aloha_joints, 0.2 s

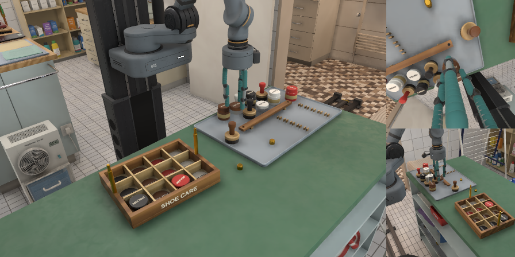R joints -45 44 24 132 -6 27 -26, 445 120 99, 0 0 -100, 35 -94 0, 49. Torso joints 821. Base. Camera 1102 -609 602, -66 53 -53, 65 76 -5
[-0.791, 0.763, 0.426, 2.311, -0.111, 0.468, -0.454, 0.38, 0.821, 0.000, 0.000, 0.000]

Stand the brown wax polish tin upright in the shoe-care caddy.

[-0.726, 0.720, 0.264, 2.261, -0.180, 0.718, -0.530, 0.34, 0.821, 0.000, 0.000, 0.000]
